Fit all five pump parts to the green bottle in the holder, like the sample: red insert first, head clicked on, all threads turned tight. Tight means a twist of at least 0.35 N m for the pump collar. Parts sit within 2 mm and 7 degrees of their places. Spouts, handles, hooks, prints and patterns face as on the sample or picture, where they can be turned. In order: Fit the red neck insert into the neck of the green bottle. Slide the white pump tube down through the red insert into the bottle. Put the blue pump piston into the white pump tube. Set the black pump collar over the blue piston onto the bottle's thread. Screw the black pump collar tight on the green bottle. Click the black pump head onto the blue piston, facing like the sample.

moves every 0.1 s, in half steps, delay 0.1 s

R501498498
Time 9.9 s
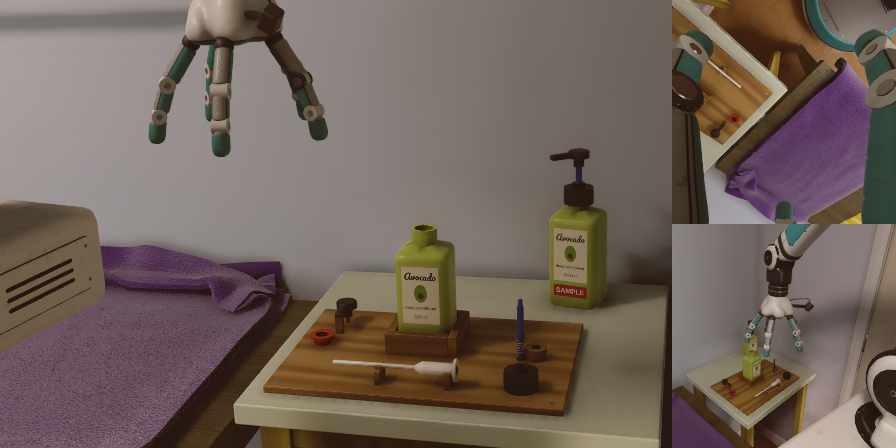C517 R472563539500600500411500547158t500410647i585472647m553573647r447573647l415472647e422448466

B502495500
B506484500
B511469500
B516456500
B519450500
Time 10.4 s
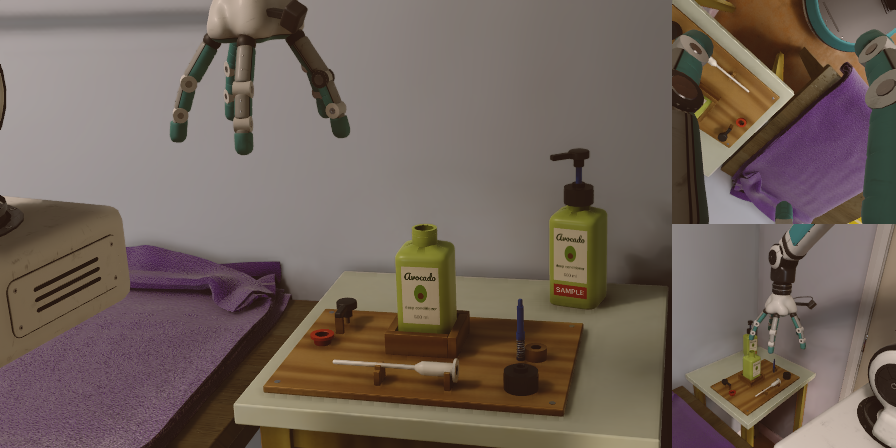C517 R480563537500600500411501547158t500410647i585472647m553573647r447573647l415472647e429448466

B518451500
B515458500
B511471500
B505487500
hold
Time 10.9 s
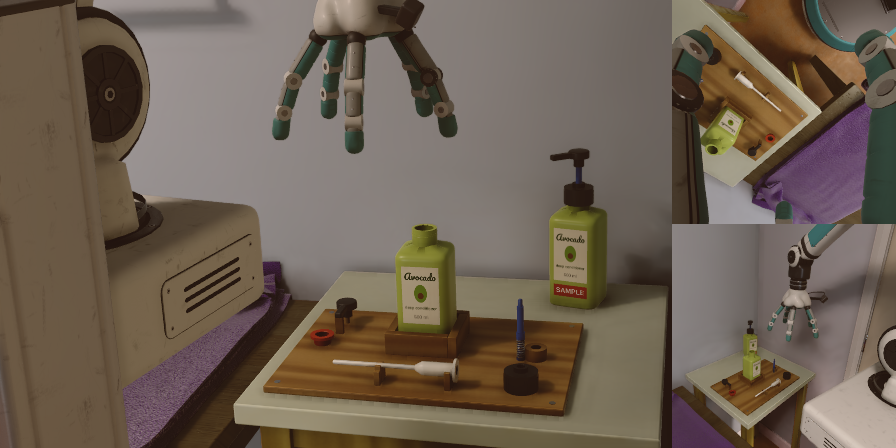C517 R505563534500600500411500547158t500410647i585472647m553573647r447573647l415472647e454448462

hold
hold
hold
hold
R502500496
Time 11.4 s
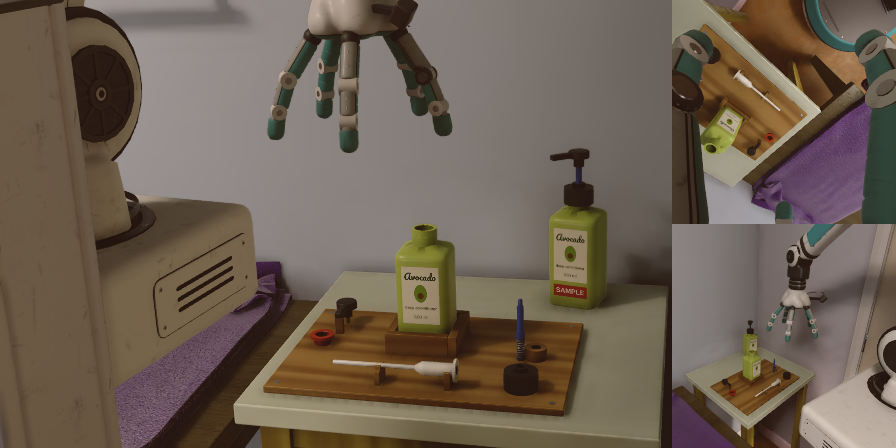C517 R504563535500600500411500547158t500410647i585472647m553573647r447573647l415472647e454448462

hold
hold
R496506507500502500500t500501500i499500500m499499500r501499500l501500500
R494518520500506500500t500504500i496501500m497496500r503496500l504501500
R490534540500510500500t500508500i493502500m496494500r504494500l507502500
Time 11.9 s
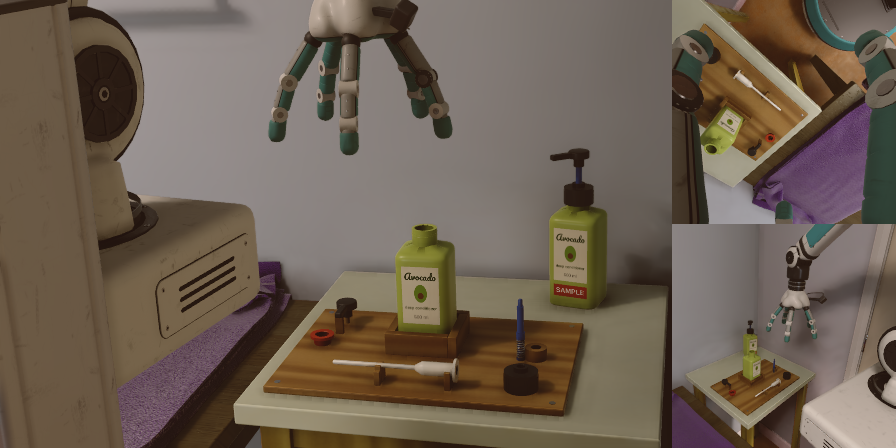C517 R503564536500600500412500548158t500411647i585472647m552572647r448572647l415472647e455449463

R485548558500514500500t500510500i491503500m495492500r505492500l509503500
R481560571500516500500t500510500i490504500m494492500r506492500l510504500
R477566578502518501500t500508500i490504500m494491500r506491500l510504500
R476568580503518499500t500506500i490503500m494491500r506492500l510503500
R477568578503518499500t500505500i490503500m494491500r506491500l510503500
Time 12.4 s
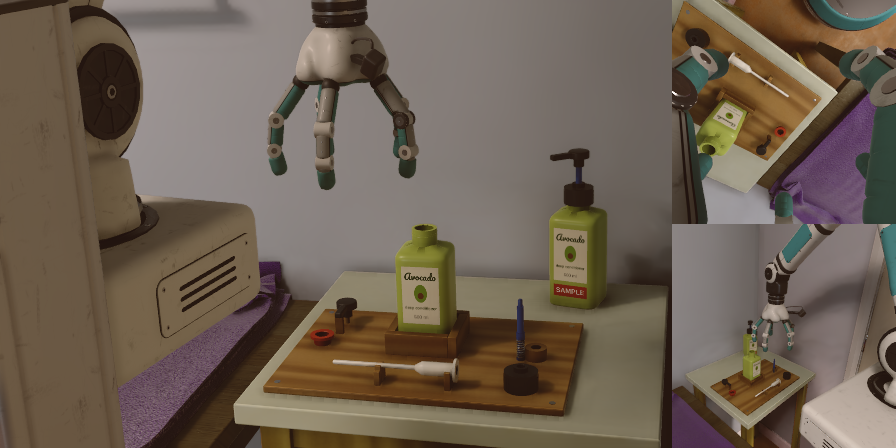C517 R498579554500600499420500560133t500425647i571477647m544560647r456560647l429477647e461454479

R477568578502520501500t500506500i490503500m493491500r507491500l510503500
R479566579502520501500t500507500i490503500m493491500r507491500l510503500
R478566581503520499500t500508500i490503500m493491500r507491500l510503500
R477568578503518499500t500508500i489503500m493491500r507491500l511503500
R479570575502518501500t500508500i489504500m493491500r507491500l511504500
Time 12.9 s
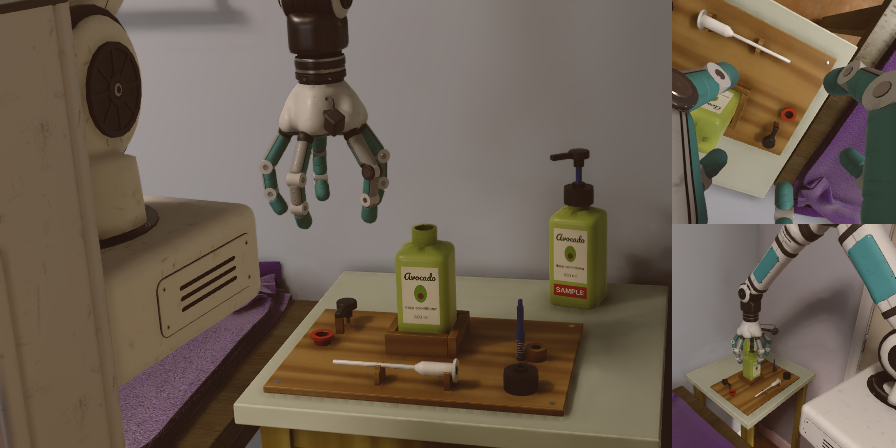C517 R492598576500600499432501573104t500435647i556482647m534547647r466547647l444482647e465467501

R481574569502520501500t500508500i489504500m493491500r507491500l511504500
R484584560503520499500t500508500i489504500m493490500r507490500l511504500
R487592545503520499500t500509500i489504500m493490500r507490500l511504500
R491592529502520501500t500510500i488504500m493490500r507490500l512504500
R497584514502518501500t500511500i488504500m493490500r507490500l512504500
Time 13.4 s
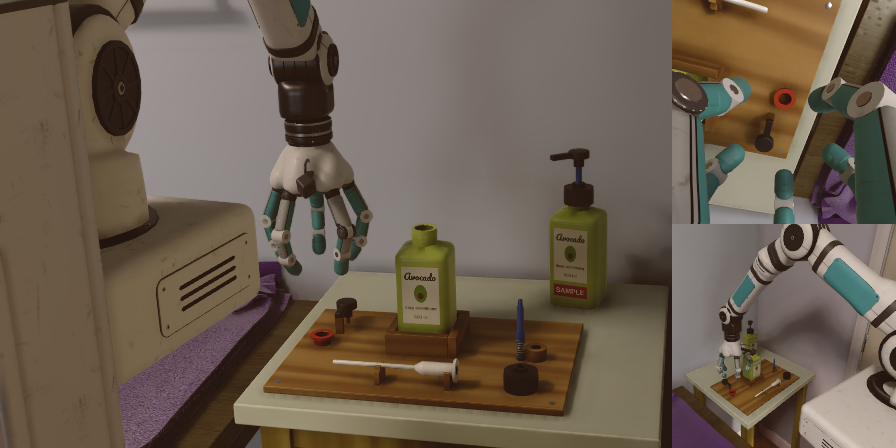C517 R487621592500600499446501584073t500448647i540487647m524533647r476533647l460487647e466487519

R500562504503512499500t500511500i494502500m496495500r504495500l506502500
R501536498503506499500t500511499i494502499m497495499r503495499l506502499
R501514498t500511499
Rt500503499m498498499r502498499
R502498496500500500500t500508498i486504495m491488495r509488495l514504495
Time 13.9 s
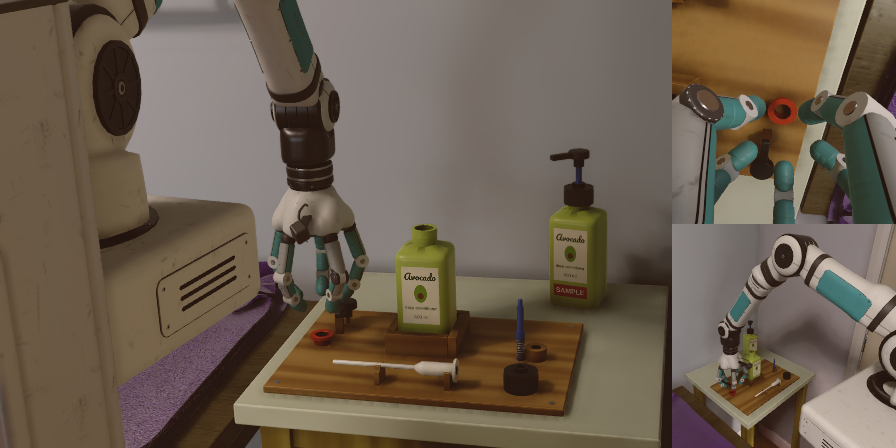C517 R487633594500600500453500588049t500465646i530490646m518525646r482525646l470490646e467497525

R500498496t500500501i499500500m499500500r501499500l501500500
Rt500503501
Rt500502501m504505502
R498490499t500505500i501500501m501501501r499501501l499500501
R496480500t500506497i492503497m495493497r505493497l508503497
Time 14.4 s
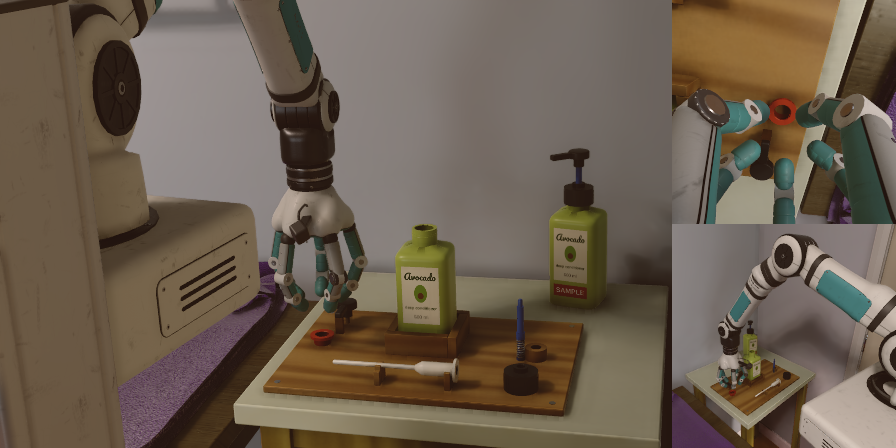C517 R487633594500600500453500588043t500469647i528491646m517523646r483523646l472491646e467497525

R488460501t500514493i479507490m487482490r513482490l521507490
R480438503t500501500i499500500m500499500r501499500l501500500
R480448503t500506498i494502497m496495497r504495497l506502497
R487484502t500494505i512496506m507510506r492511506l488496506
R504534497t500496503
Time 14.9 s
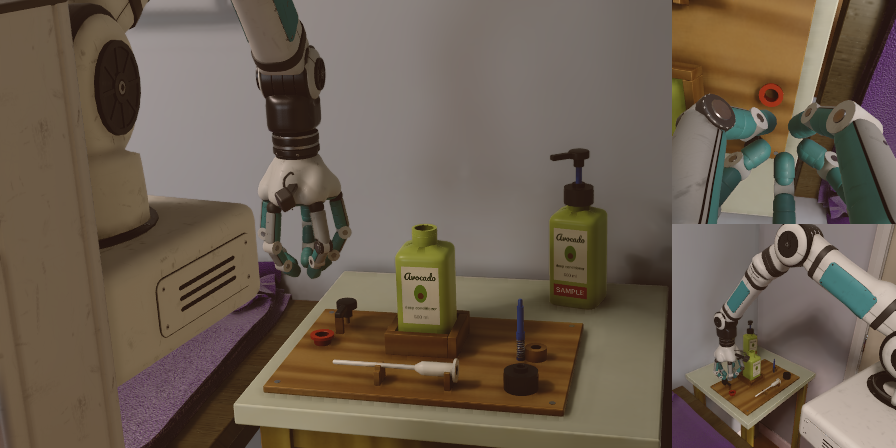C517 R483623595500600500453500588023t500477644i518494643m511515643r490515643l482494643e464491522

R517574493
R523590492
R520586492t500499500r499501500
R514566494m501501500
R507542495
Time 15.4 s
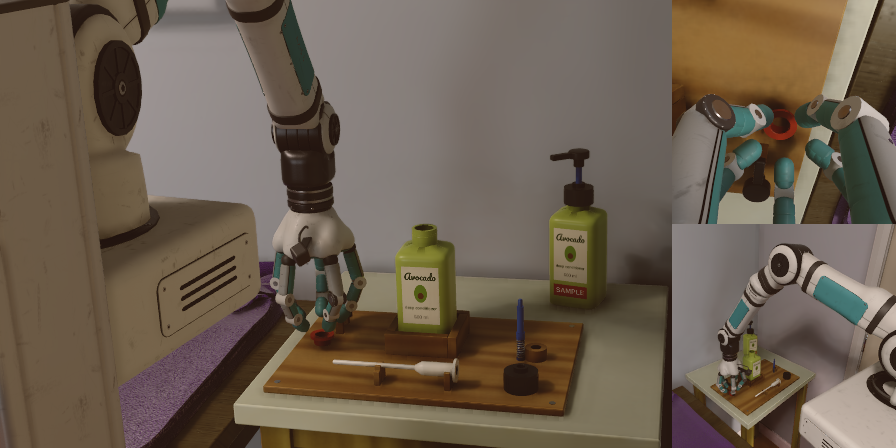C517 R487643594500600500453500588039t500472647i527491647m516522647r484523647l473491647e467503527

R502520496
hold
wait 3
R502498496
R502496496
R502496496
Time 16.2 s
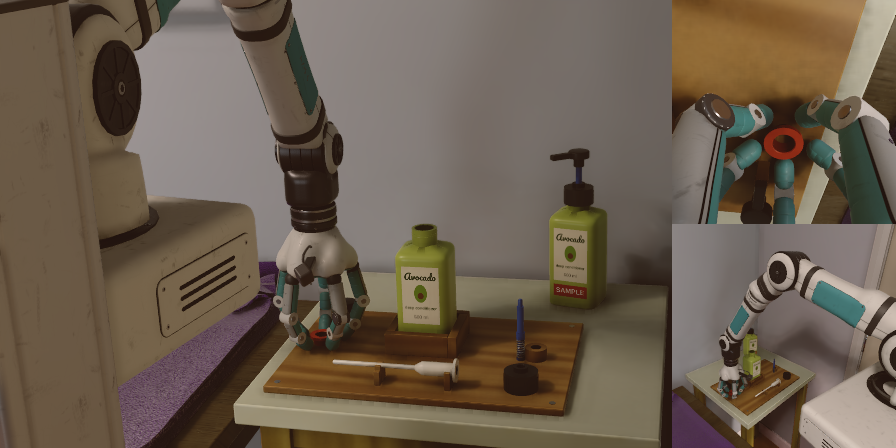C517 R487647594500600500453500588040t500472647i527491647m517523647r484523647l473491647e468507529

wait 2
Rt500501500i499500500m500499500l501500500
Rt500504500i496501500m498497500r502497500l504501500
Rt500505500i495502500m497496500r503496500l505502500
Rt500505500i495502500m497496500l506502500
Rt500505500i494502500m497496500r503496500l506502500
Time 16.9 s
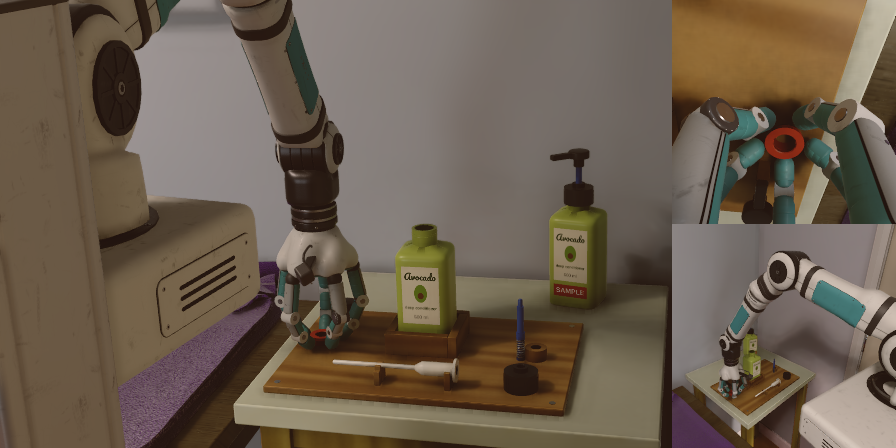C517 R487647594500600500453500588033t500476647i523492647m515520647r485520647l477492647e468507529

Rt500505500i494502500m497496500r503496500l506502500
Rt500501499i498500499m499499499r500499499l502501499
Rt500504498i494502496m496495497r503495497l506502496
Rt500504497i493502495m495494495r504494496l508502495
R501490498m495494497
R499480497i494502497r504495497l507502497
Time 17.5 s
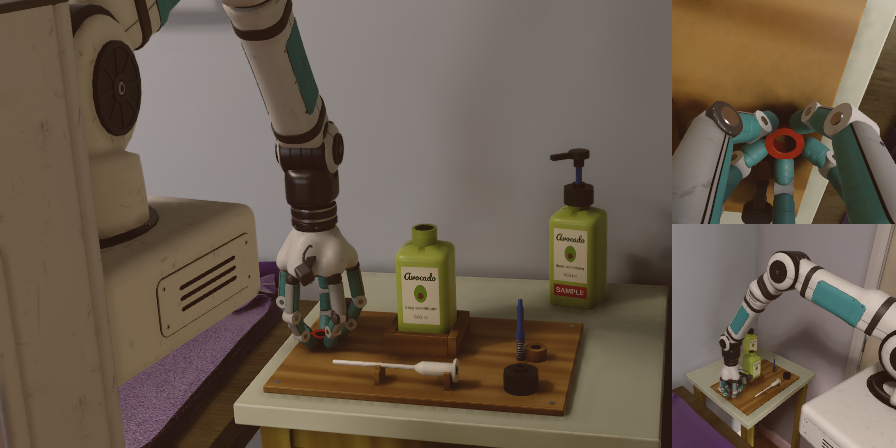C517 R487647594500600500453500588028t500479646i520493646m513518646r486518646l480493647e468507529

R494460499500494500500
R486440501500486500500
R481418506500478500500
R478406504500472500500
R487402502500470500500
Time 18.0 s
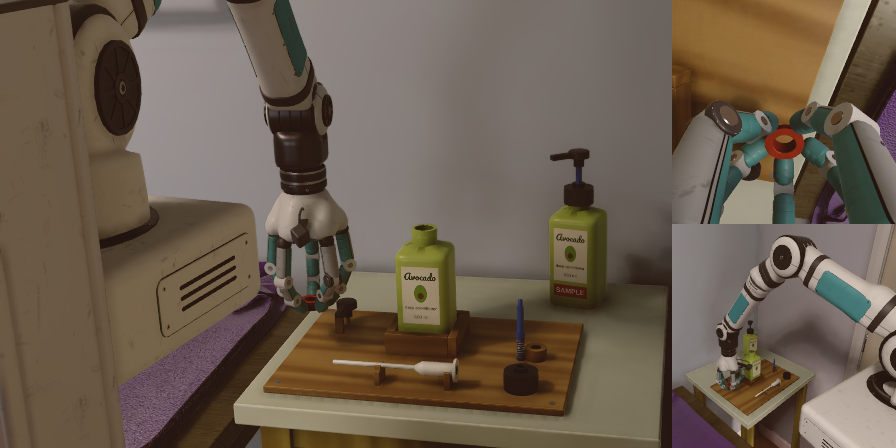C517 R484632595500600500443500582028t500479646i520493646m513518647r486518646l480493647e466498526

R504406500500468500500
R534418495499466502500
R561434491499466502500
R582448487500468500500
R591460482500470500500
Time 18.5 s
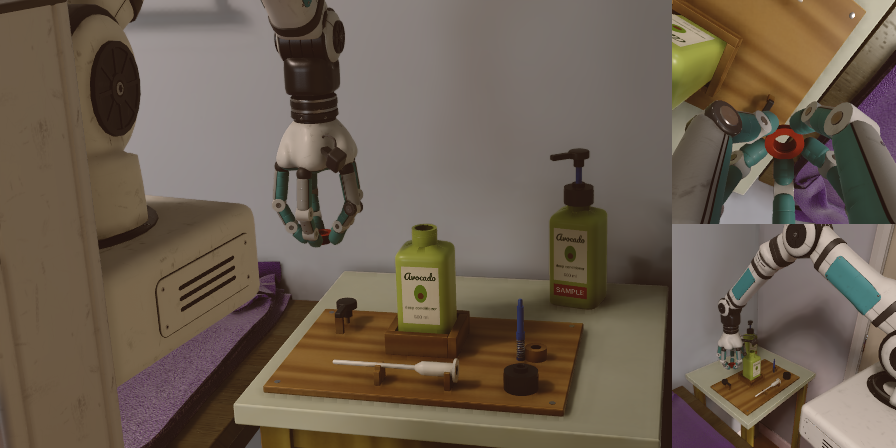C517 R492610594500600500421500561028t500479646i520493646m513518647r486518646l480493647e466485518

R595466482500470500500
R597468483500470500500
R591470482500472500500
R581474484501476498500
R558486488501482498500i495502498m496494497l507504497
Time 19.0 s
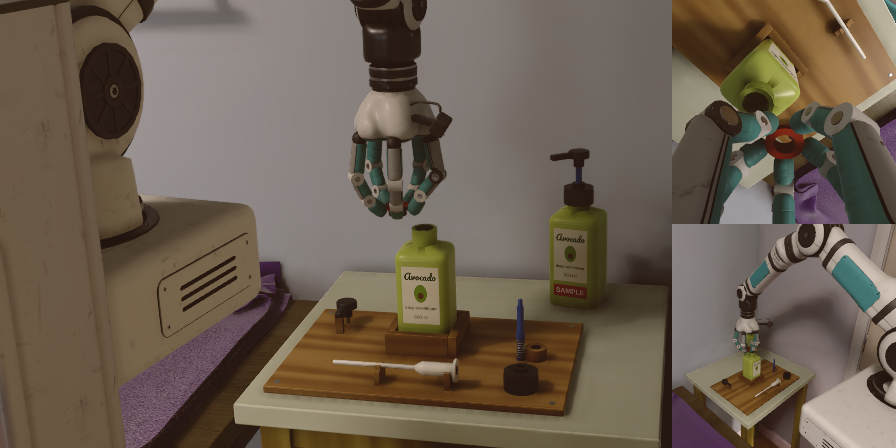C517 R516602590499600500407499537028t500479646i520493646m513518647r486518646l480493647e477485513

R531502494500488500500
R509510496498492499500
R502506496
hold
hold
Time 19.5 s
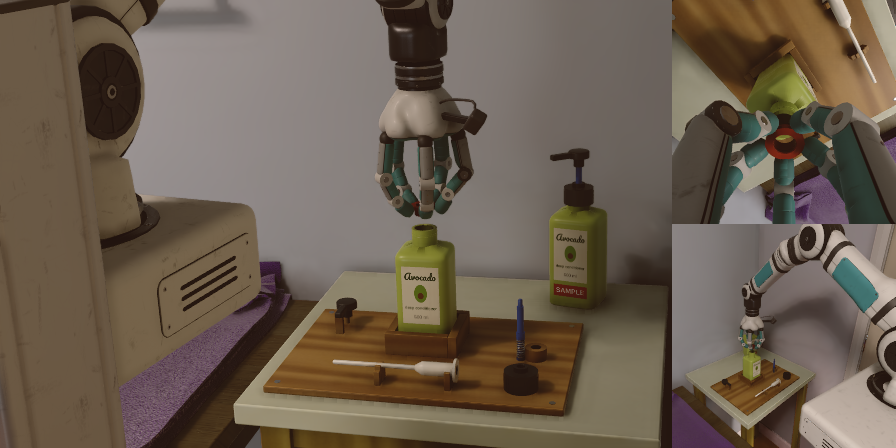C517 R522603589500600500404500529028t500479646i521493647m514518647r487518646l480494647e480487513

R501498498i494502498m494495497r504496498l507502497
R501508498
R501516498502500501500
R501522498
R501522498
R499518497
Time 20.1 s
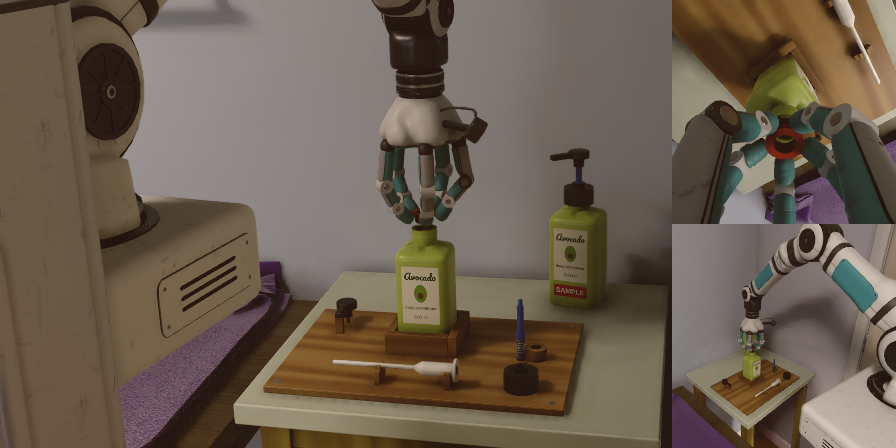C517 R523606590500600500404500529028t500479646i521493647m513518647r487519646l480494647e481488514

R499510497
hold
hold
hold
Rt500502499i497501498m498497498r502497498l504501498
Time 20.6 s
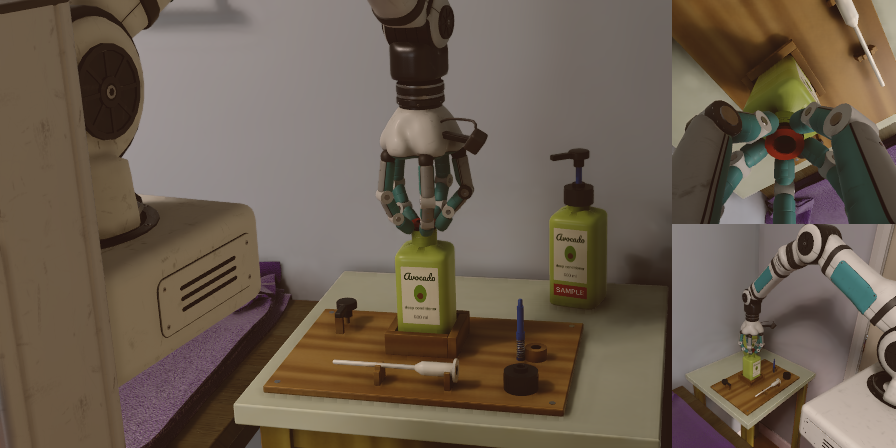C517 R522608590500600500404500529028t500479646i520493647m513518647r487519646l480494647e481490514

Rt500499500i499500500m500499500r500499500l501500500
Ri501500500m500501500r500501500l499500500
Rt500499500m500501500r500501500l499500500
Rt500499500i501500500m500501500r499501500l499500500
R501500498t500499500i501499500m501501500r499501500l499500500
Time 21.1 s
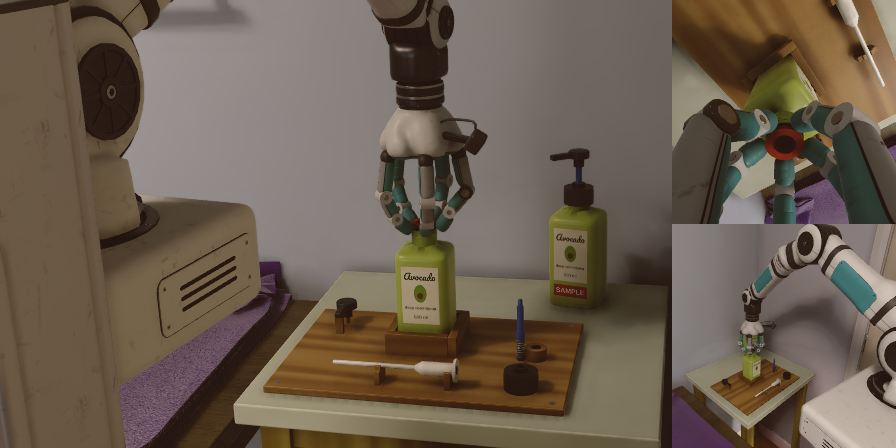C517 R522609590500600500404500529031t500478646i522493647m514519647r486520647l478493647e481490514

Rt500499500i502499500m501502500r499502500l498500500
Rm501501500r499501500
R499494497r501500500
R499488497t500499500r500499500l499499500
R499484497l500499499
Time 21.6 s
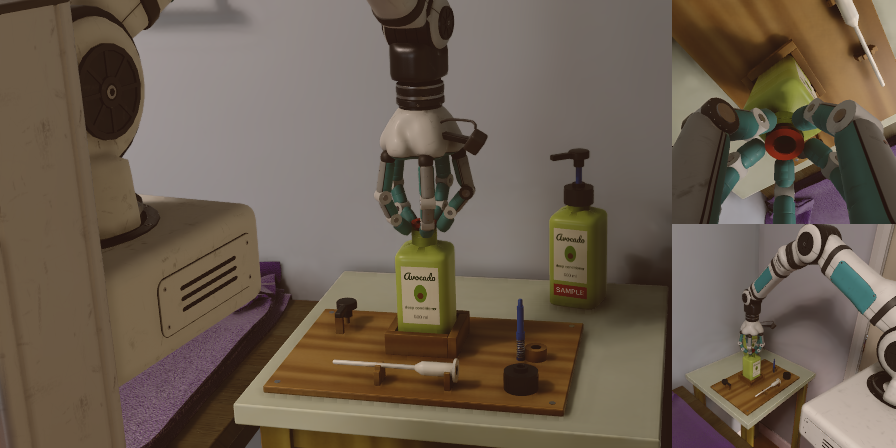C517 R522608590500600500404500529034t500476646i524492647m515521647r485521647l476493647e481490515

R499482497
R499486497t500499500
R501492498m500500499
hold
hold
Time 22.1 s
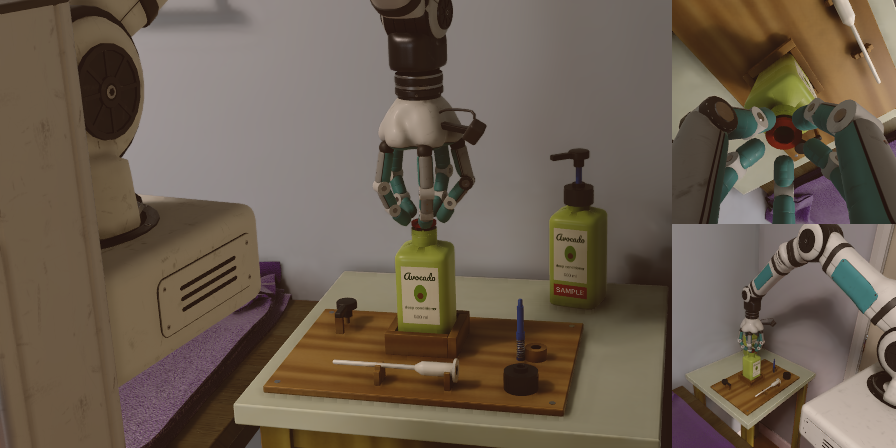C517 R522605590500600500404500529034t500475646i524492647m515520647r485520647l477492646e481488514

hold
Rt500503500i496502499m498497500r502497500l503501500
Rt500506500i492503499m496495500r504495500l506502500
Rt500509500m494492500r506492500l509503500
Rt500505500m496494500r503496500l504502500
Rt500505500i495501500m497496500r503495500l505502500
Rt500501500i498500500m499499499r502498499l502501499
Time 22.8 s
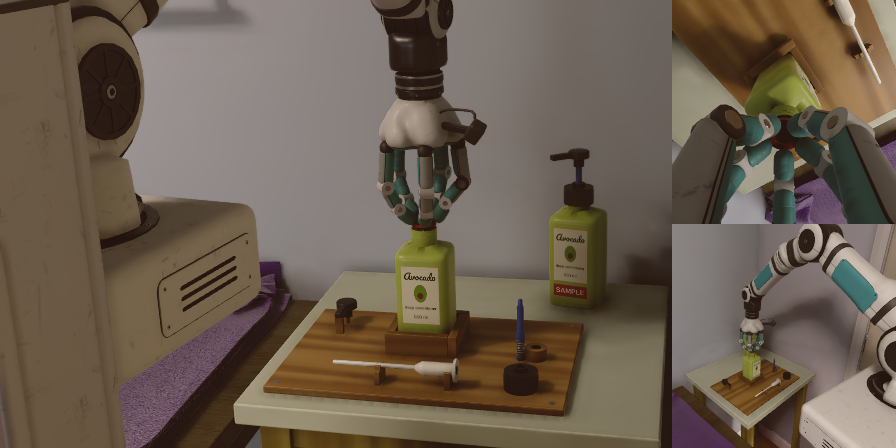C517 R522606590500600500404500529019t500483646i517495646m510514647r490514647l483494647e481488514

Rt500503498i494502497m497495497r504494497l506502497
Rr504495496l506502496
Rr504495496
Rt500502499
R499500497l506503497
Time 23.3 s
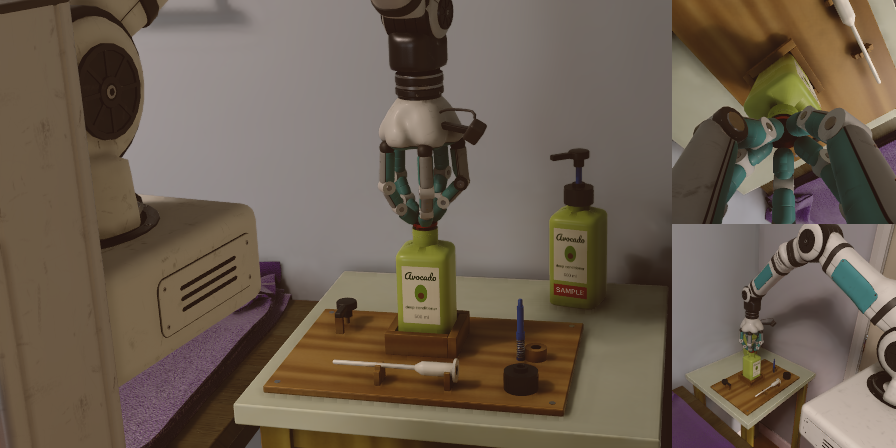C517 R522606590500600500404500529015t500486645i517494647m510513646r490513646l484493647e481488514

R500506496
R500512496
R502520496
R502524496
R500526496
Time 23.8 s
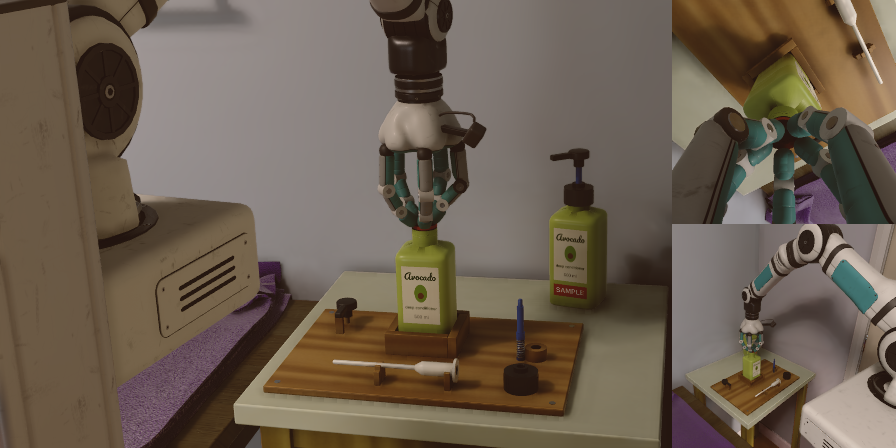C517 R522607590500600501404500529015t500487644i517495647m510513646r490513646l483494647e481489514

R500526496
hold
Rm496496497
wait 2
R500514496t500498501i495501498m497497498r503496498l505502498
R501500494t500493501i501499499m501502499r499502499l498500499
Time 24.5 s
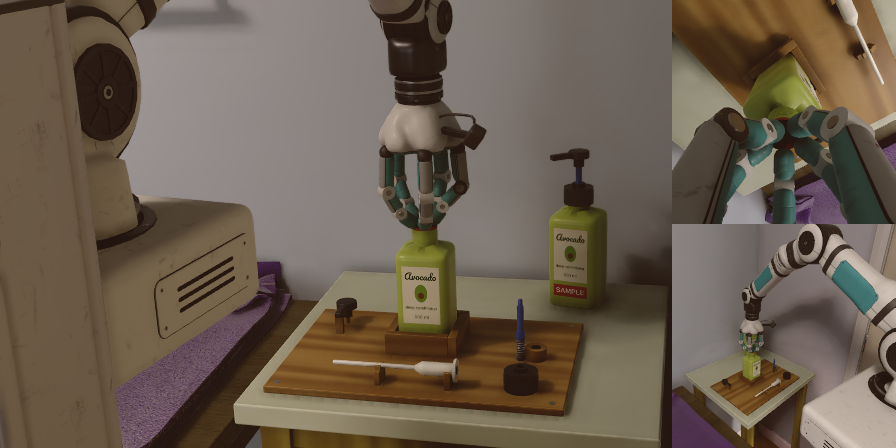C517 R522607590500600501404500529015t500487644i517495646m510513646r490513646l483494646e481490515

R501480485499500502500t500486502i508497500m505508500r494508500l491498500
R504466471500500504500t500485502i511496500m507510500r493510500l489497500
R508488443504500509500i510497501m506509501
R512530418504500514500r496505501
R515554406505500516500
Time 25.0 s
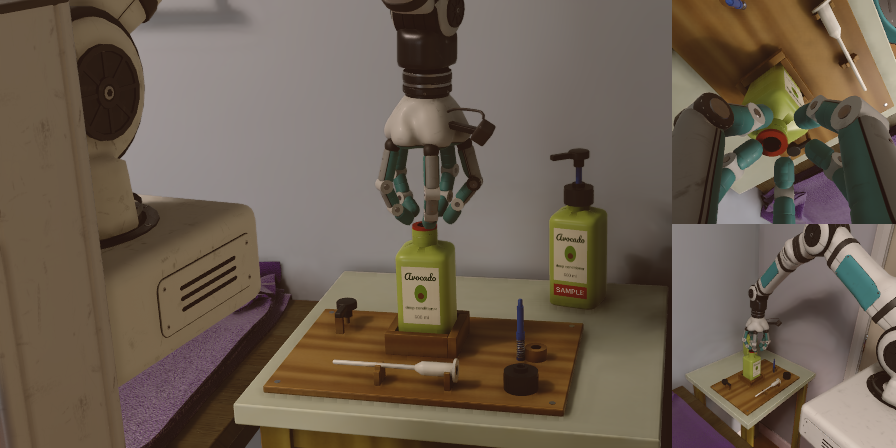C517 R523604584497600501404496529038t500472646i526492646m516521646r485521646l474491646e482484510

R515558406506500514500
R514560410506500514500
R513562416505500516500
R509570435503500515500
R505572460502500513500
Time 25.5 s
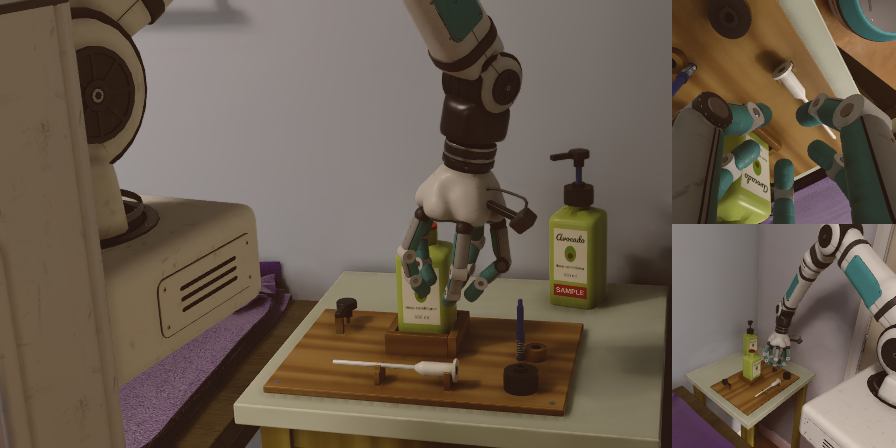C517 R527622559481598506406480529042t500471647i528491646m517524646r483524647l472491646e492484503

R503558481503500508500
R502536492503500504500
R499516497
R498504499500500500500
hold
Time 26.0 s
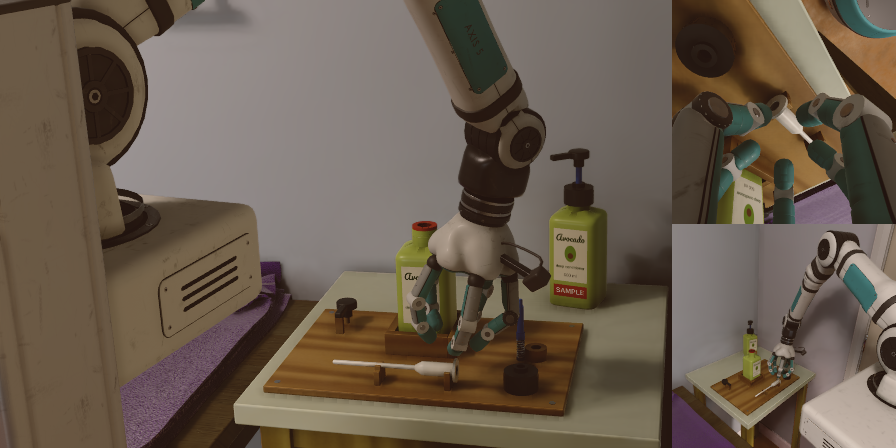C517 R527633555475597508408474528042t500471647i528491646m517524646r483524647l472491646e498493504

R499498497
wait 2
R498508499
R498520499
R500536500
R500544500
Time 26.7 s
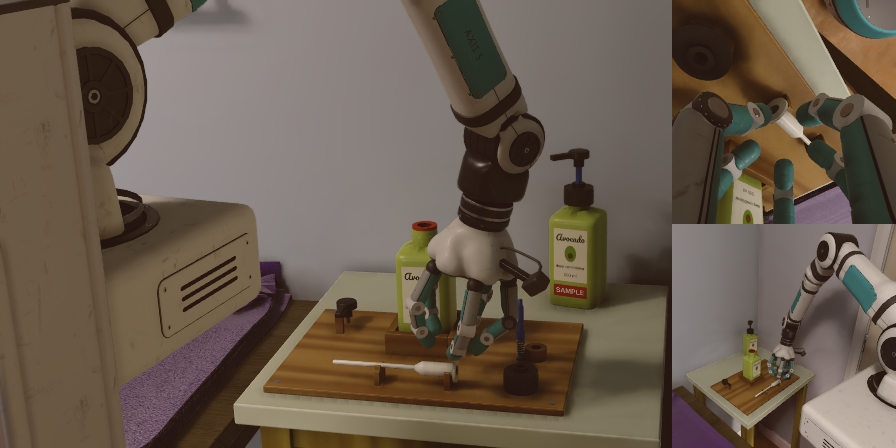C517 R527635555475597507408474528042t500471647i528491646m517524646r483524647l472491646e499494505

R498540499
R498526499
R500510500
hold
hold
